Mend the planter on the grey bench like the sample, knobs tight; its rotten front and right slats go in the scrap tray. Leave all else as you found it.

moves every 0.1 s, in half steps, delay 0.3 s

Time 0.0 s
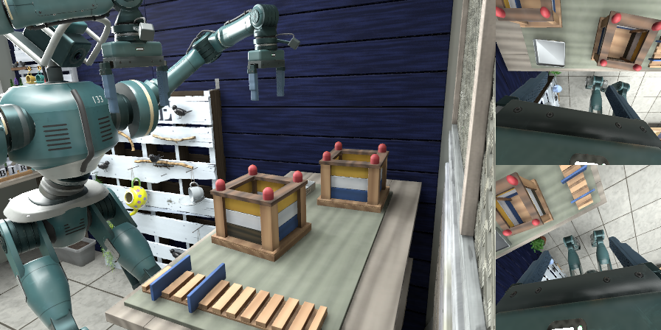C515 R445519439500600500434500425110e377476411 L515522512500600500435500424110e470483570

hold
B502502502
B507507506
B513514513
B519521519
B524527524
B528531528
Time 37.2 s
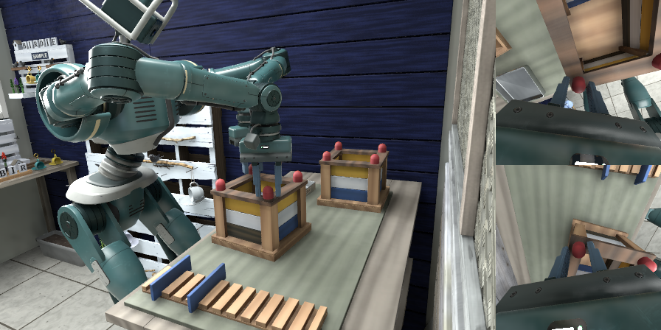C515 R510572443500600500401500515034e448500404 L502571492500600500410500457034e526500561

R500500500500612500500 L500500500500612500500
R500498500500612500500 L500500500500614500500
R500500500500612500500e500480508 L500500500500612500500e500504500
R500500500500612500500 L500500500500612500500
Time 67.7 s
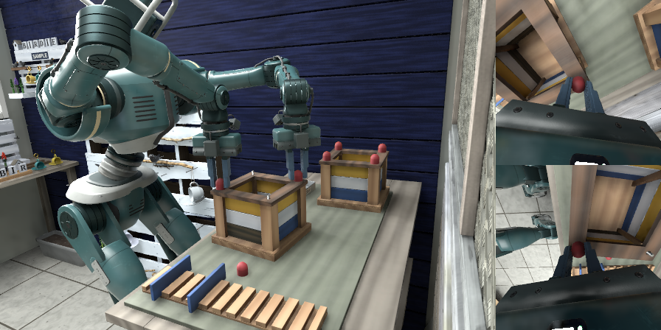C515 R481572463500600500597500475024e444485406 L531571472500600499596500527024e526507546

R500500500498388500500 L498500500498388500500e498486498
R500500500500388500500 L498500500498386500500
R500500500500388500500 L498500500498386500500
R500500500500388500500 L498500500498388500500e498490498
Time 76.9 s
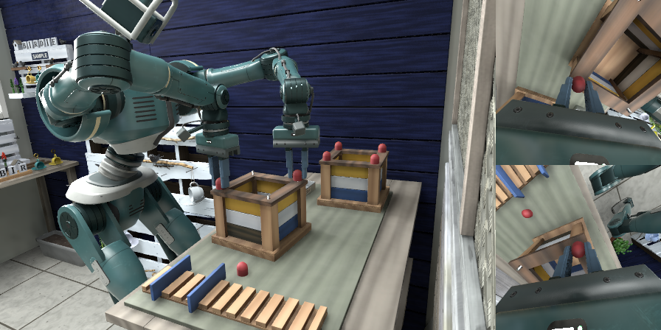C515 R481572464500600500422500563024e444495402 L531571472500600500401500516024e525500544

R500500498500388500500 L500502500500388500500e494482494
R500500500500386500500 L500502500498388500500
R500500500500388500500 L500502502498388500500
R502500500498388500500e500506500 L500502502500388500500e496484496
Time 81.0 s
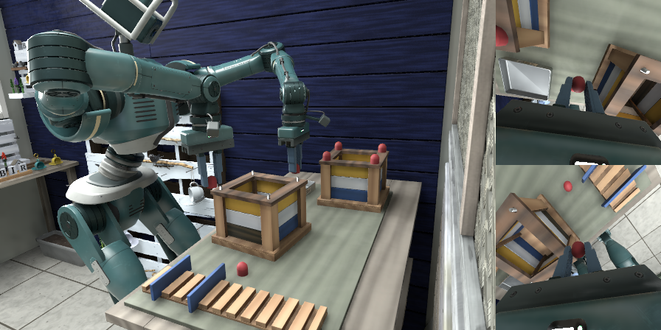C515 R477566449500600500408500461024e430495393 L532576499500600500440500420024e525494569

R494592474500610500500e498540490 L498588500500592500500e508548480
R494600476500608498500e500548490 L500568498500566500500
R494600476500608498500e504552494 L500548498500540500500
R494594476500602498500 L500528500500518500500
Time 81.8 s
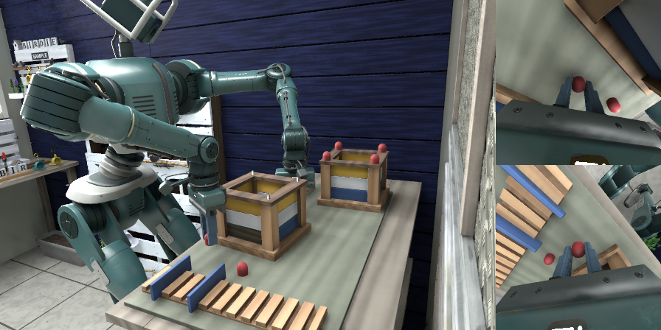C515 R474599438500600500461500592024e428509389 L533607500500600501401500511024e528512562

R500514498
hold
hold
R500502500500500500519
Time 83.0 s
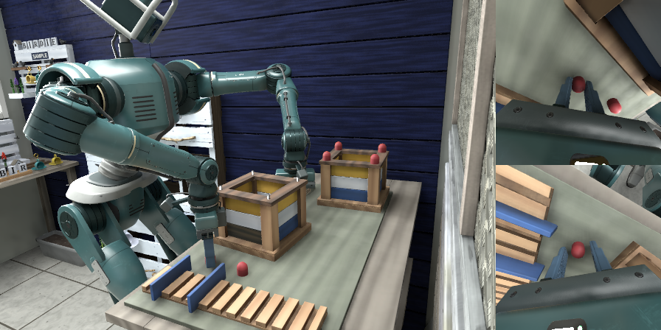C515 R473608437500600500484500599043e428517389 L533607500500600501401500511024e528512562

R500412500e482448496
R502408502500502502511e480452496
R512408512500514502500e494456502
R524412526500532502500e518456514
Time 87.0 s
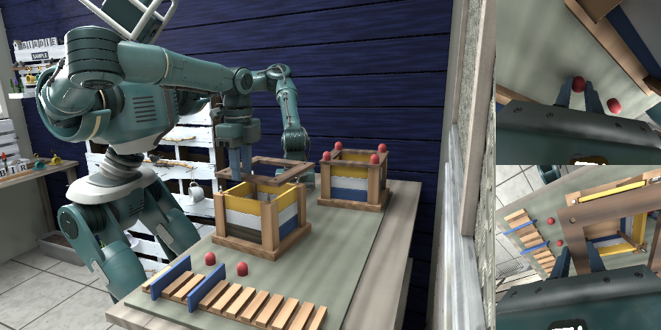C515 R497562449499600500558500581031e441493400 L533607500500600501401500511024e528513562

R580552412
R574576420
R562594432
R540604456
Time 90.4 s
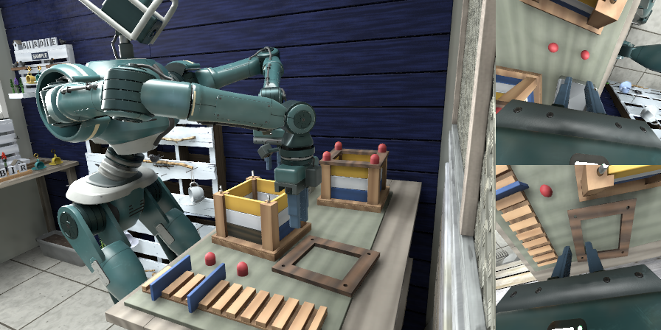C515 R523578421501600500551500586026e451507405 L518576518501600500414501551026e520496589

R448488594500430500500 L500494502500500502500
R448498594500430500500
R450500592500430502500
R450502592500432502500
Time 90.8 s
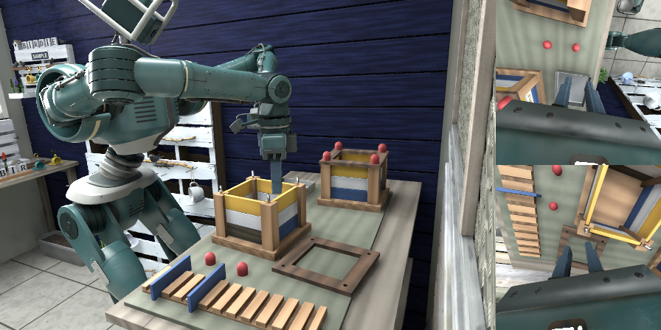C515 R513567440500600500506500600026e448500404 L514567522501600501419500558026e517494594

R450508592502432500500e522494524
R450518590502434500500
R458524578500442502500
R470528558500456502500
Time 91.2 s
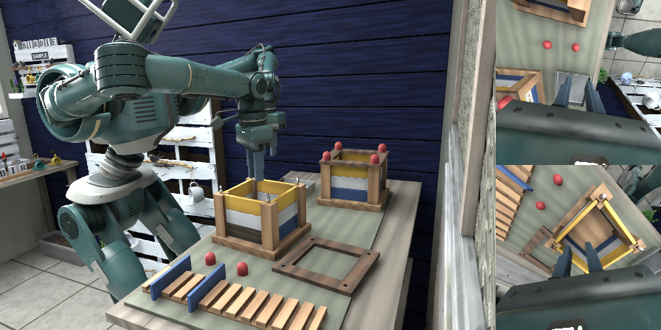C515 R502567460500600499455501589026e450499407 L515567522500600500419500558026e517494594

R480524536500474500500
R490514516500490500500
hold
R502500500502500500500
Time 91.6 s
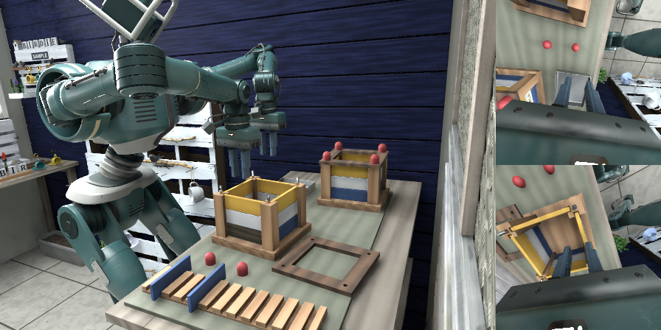C515 R493571476500600500422500562026e456500413 L515567522500600500419500558026e517494594

hold
hold
hold
hold
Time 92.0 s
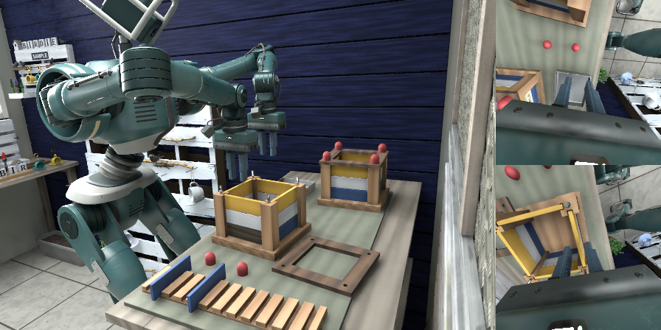C515 R492573478500600500419500558026e457501414 L514567522500600500419500558026e517494594

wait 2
R498512500
R498524500
R498542500
R500554500
R500560500
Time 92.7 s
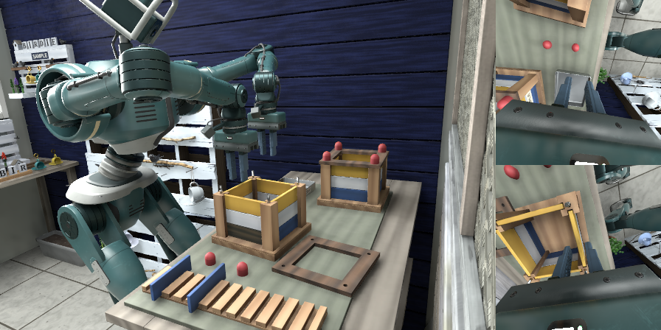C515 R492574478500600500419500559026e457501414 L514567522500600500419500558026e517494594

R500554500
R500538500
R500520500
R500508500
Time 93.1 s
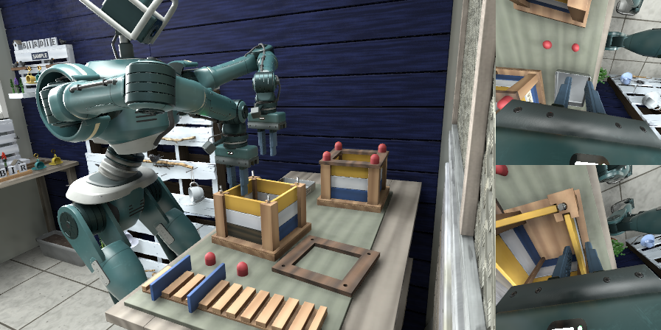C515 R491584478500600500419500559026e459507414 L514567522500600500419500558026e517494594

hold
R500500500
R500500500500500500474
hold
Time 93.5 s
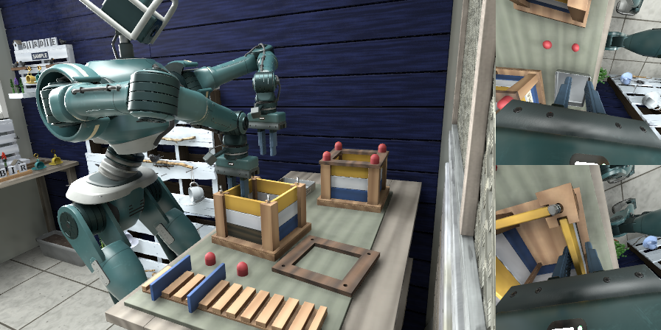C515 R491590478500600500419500559026e459511415 L514567522500600500419500558026e517494594

hold
hold
hold
hold
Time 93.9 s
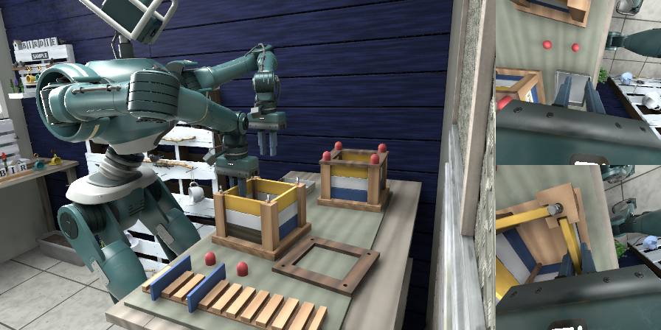C515 R491590478500600500419500559008e459511415 L514567522500600500419500558026e517494594

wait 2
R500490500
R500478500
R500458500
R500440498
R500428500
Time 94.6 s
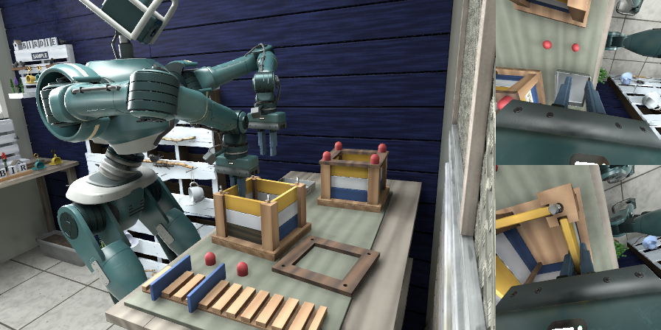C515 R491589478500600500419500559008e459510415 L515567522500600500419500558026e517494594

R498424500 L500500498
R500424496 L500500496
R500426490e484454496 L496500492
R500440470e474464482 L486500474
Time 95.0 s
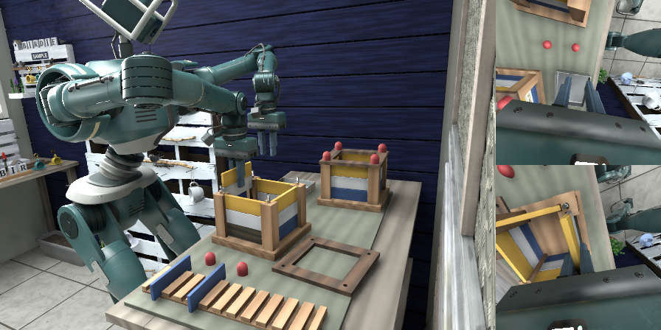C515 R491576478500600500419500559008e458504413 L514567522500600500419500558026e517494594

R498456448500498500500 L474500454
R498476422500494500500 L464500432
R498490406 L456500418e521476400
R499502398498496502500 L452500410e515476390
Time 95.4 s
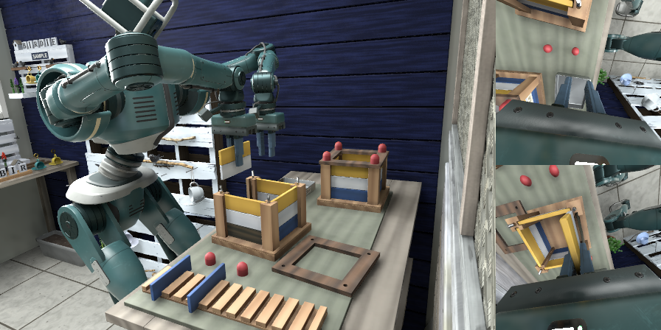C515 R491561474500600500419500558008e454495411 L513567518500600500419500558026e518493591

R499512396498494502500 L450500410e509484388
R501528398500494500500 L450504410e503494390
R501546398500494500500 L452510412e497500394
R499566396500496500500 L458516422e492506408
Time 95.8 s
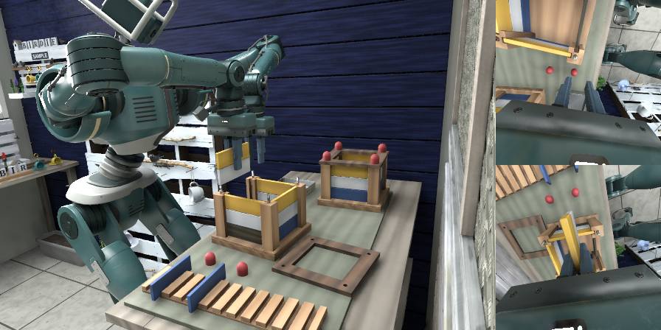C515 R491559456500600500417500556008e442496400 L504567502500600501419500558026e523489571

R501580396500496498500 L468520440
R501586398498494498500 L482516462
R499586398498494500500 L492512482
R498582402500496500500
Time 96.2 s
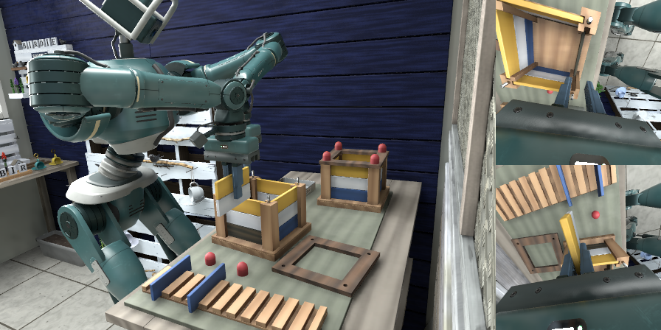C515 R491571431500600501415499552008e430503391 L494570482500600501419499558026e522488548

R498576410500496500500 L498502500
R500558430
R500540452498498500500 L500500500
R500518476
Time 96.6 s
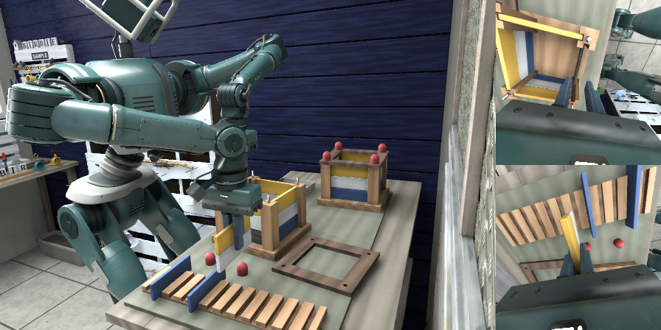C515 R490590410500600501413499549008e423512387 L492572479500600501419500558026e521490542

R500506494
hold
hold
hold
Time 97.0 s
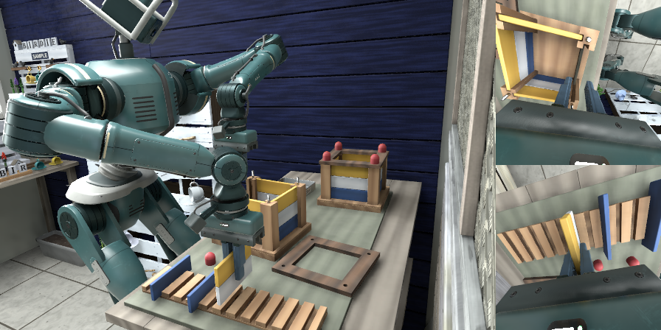C515 R490597401500600500412500547008e421517386 L492572479500600500419500558026e521490542

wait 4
R502508500 L500510500
R502518500 L500524498
R502526500e504504502 L500542498
R500528500e504506502 L502554500
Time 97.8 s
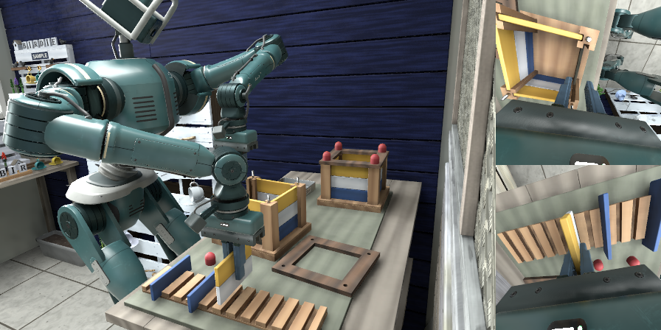C515 R490597401500600500412500547008e421517386 L492572479500600500419500558026e521490542

R500520500e504506502 L500562500
R500512500 L500564500
R502506500 L498564500
L500560500e502530486
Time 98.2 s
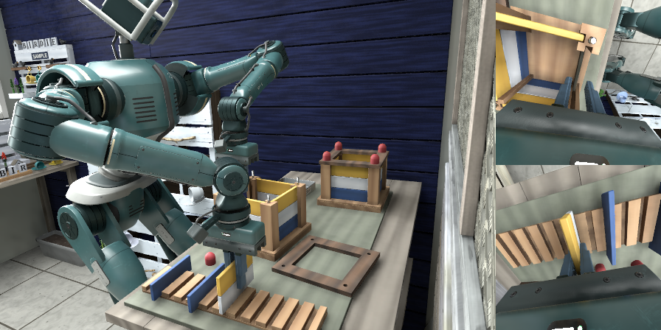C515 R490603401500600500412500547008e423518387 L492582478500600501419500558026e522495539

L500546500e500522488
L500532500e500518492
L500518500e500508496
hold
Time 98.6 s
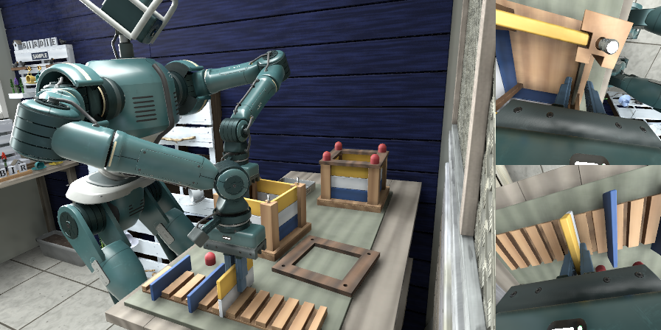C515 R491603401500600500412500547008e423519387 L492595478500600501419500558026e523502536

hold
hold
L500500500500498500474
hold
hold
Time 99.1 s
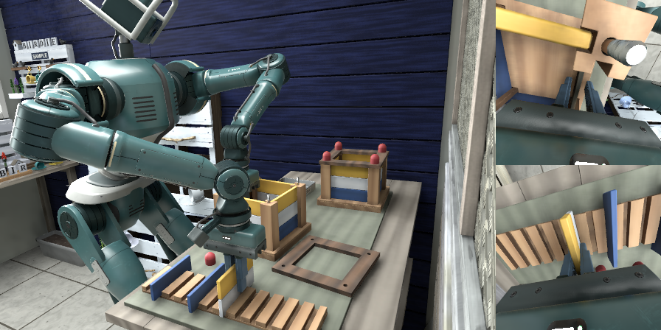C515 R491603401500600500412500547008e423519387 L492598478500600500419500558026e522505534

hold
hold
hold
hold
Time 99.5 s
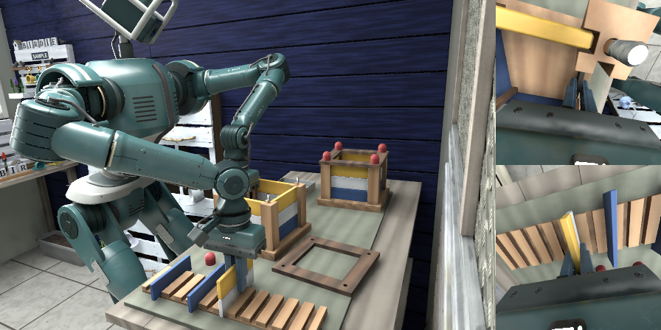C515 R491603401500600500412500547008e423519387 L492598478500600500418500557009e522505534

hold
R500502500500500500518 L500490500
R500500500 L500478500
R500494500 L500458500
R500484500 L502442500
R500464500 L502430500
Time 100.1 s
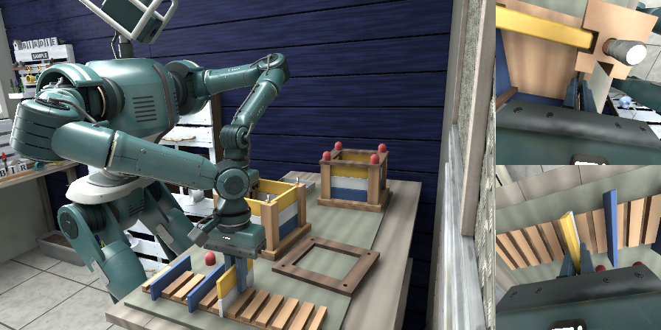C515 R491603401500600500412500547008e423519387 L492598478500600501418500557007e522504534

R498446500 L500424500
R496434500 L500420500e492452520
R490430504 L500420500e490450520
R474440512 L502422500
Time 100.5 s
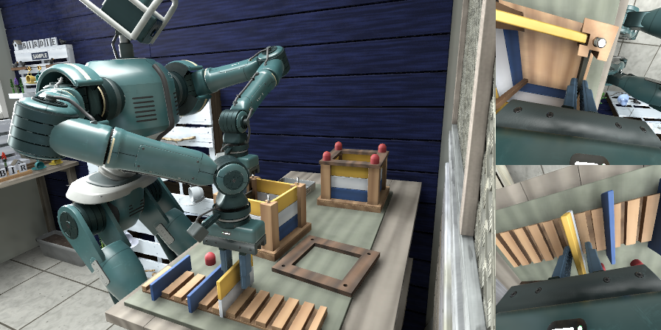C515 R491600401500600500412500547026e422518387 L492586478500600500418500557007e522498538

R452458520 L504426504
R430480530 L514438518
R414500536 L526452536
R408522540e430504490 L542472556
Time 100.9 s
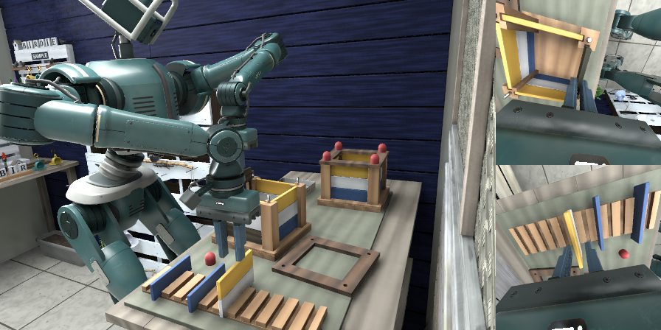C515 R488586402500600500412500547026e417512385 L492568478500600500418500558007e521488542

R408540540e436510494 L554488572500498500500
R420550536e444516496 L560498580
R436550528e460522498 L560502582
R460534518e476514500 L560508582502498498500
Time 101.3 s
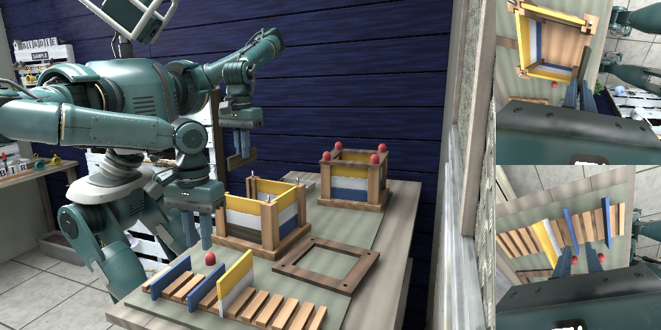C515 R471585410500600500412500547026e403511383 L497558486500600500418500558007e521484554

R482518508e490504498 L560518582
L560540584
R498502500 L562562584500498500500e484542582
R500500500 L562576582
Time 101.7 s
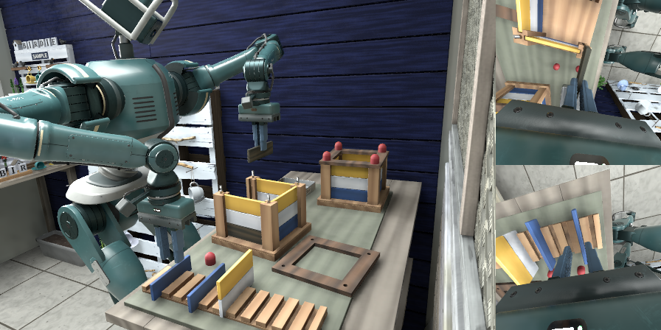C515 R457594416500600500412500547026e394515382 L510558503500600500417500556007e521488576

L562582582
L560586582
L558584578500498500500e478558554
L548570566e482544536
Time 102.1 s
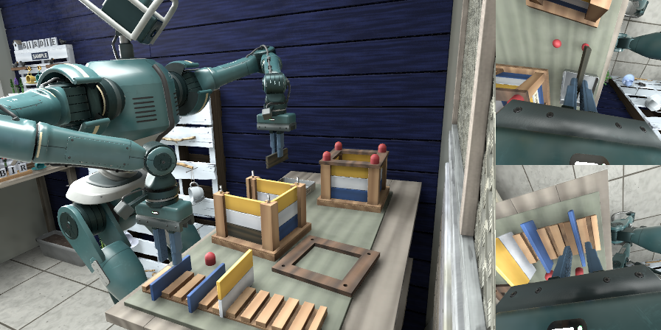C515 R456595416500600500412500547026e394515382 L523570521500600500417500555007e518497594

L536552550
L522528530
L510512514
hold
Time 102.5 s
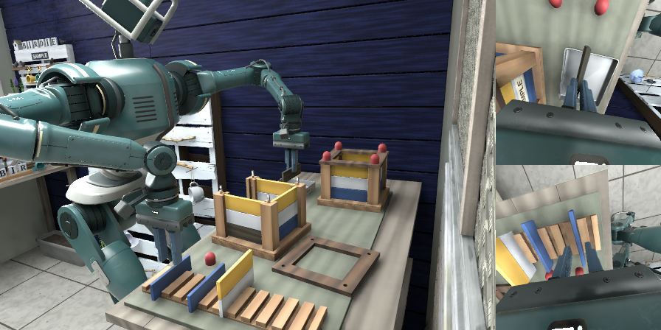C515 R456595416500600500412500547026e394515382 L534586537500600500416500555007e513508605

hold
hold
hold
hold
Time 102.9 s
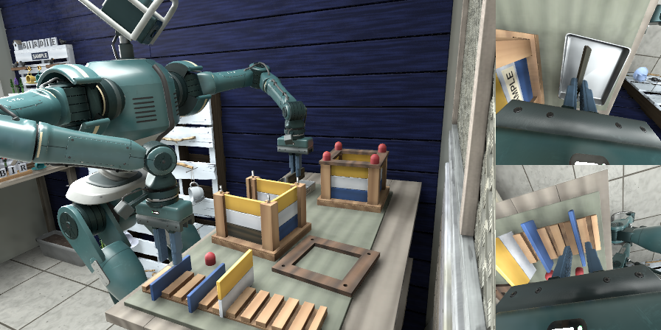C515 R456595416500600500412500547026e394515382 L538592542500600500416500555007e512510607

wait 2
R500512500 L502512500
R500524500 L504524500500498500500
R500534502 L504538500
R500536500 L502546500e510526488
R498526500 L500540498
R500512500 L500526500
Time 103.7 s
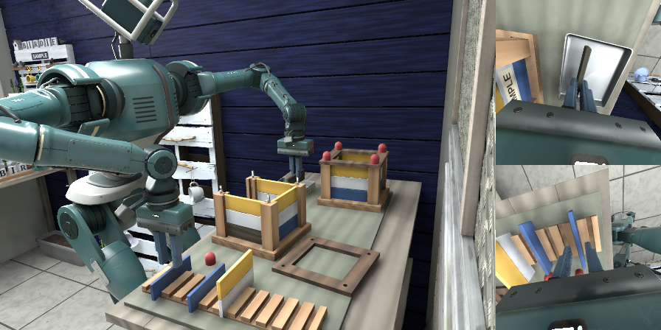C515 R456598416500600500412500547026e395516382 L539594542500600500416500554007e513510606

L500510500
hold
hold
R500500500500498498474
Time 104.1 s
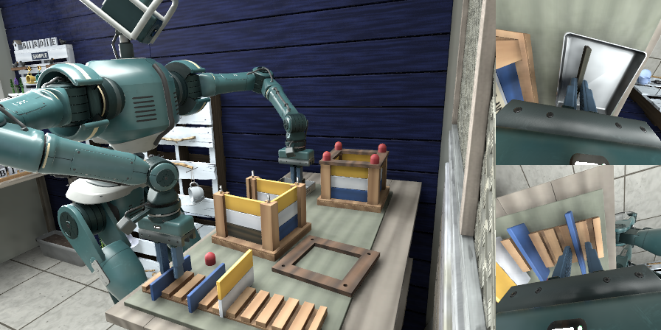C515 R456603416500600500412500547026e397518382 L539602542500600500416500554007e514514605

hold
R500500500500500500500
hold
hold
hold
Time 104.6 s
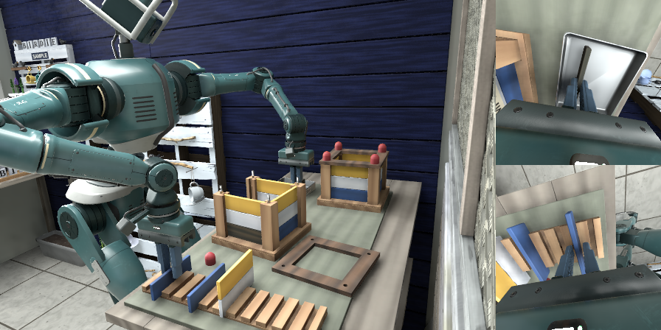C515 R456603416501600500412501547014e396518382 L539602542500600500416500554007e514514605

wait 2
R500488500 L500502500500500500512
R500472500
R500448500 L500492500
R498428500 L500474498500498500507
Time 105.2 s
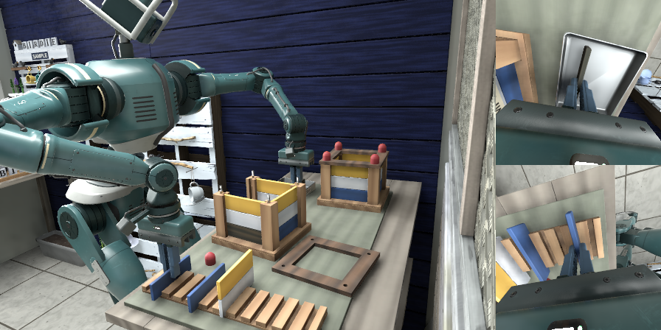C515 R456603416500600500412500547007e396518382 L539602542500600500416500554007e514514605

R500416500 L496448488500486500500
R502412504 L488430472500472500500
R508412518e506468502 L478418442500446500500
R518414536500502502500e530462502 L468412416500420500500e530462450
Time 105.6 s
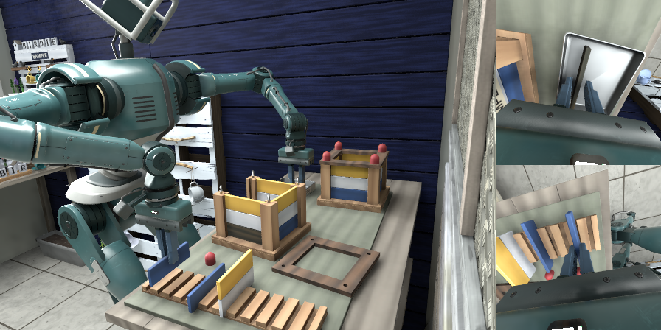C515 R456593416501600500412501547007e393515382 L539600542500600500415500553026e514514605

R536422562500504502500e568462502 L464412406500404500500
R550434584500506500500e596456508 L466416408500396500500
R556458596500506500500 L472436430500394500500
R558480600502506500500 L484454454500396500500
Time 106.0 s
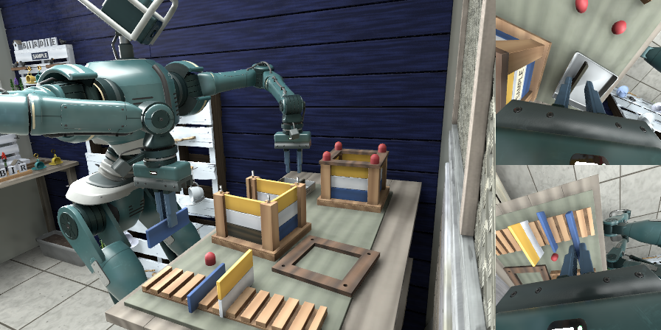C515 R458574420500600500412500547007e394508382 L534583530500600500402500518026e517508600

R557494602502506500500 L492474480498410500500
R559500602502506498500e616482551 L498490494498428500500e498488496
R557500602502504498500e610482563 L500500500498456500500
R557500600500504498500 L502502500500480500500
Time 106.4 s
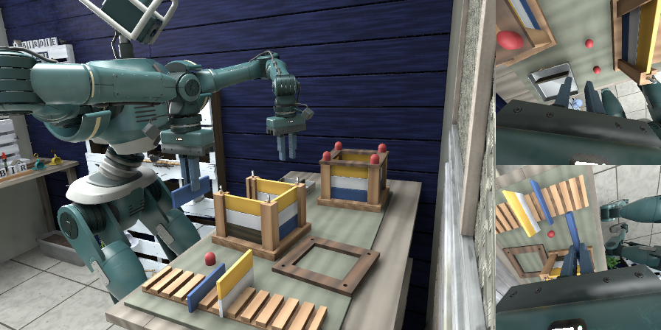C515 R468564437500600499414500551007e417500386 L529570516500600501412501453026e522501588

R557500600500506500500 L500500500500494500500
R554500592502506500500 L500500500
R540500570502504498500
R526500546 L500500500500500500500
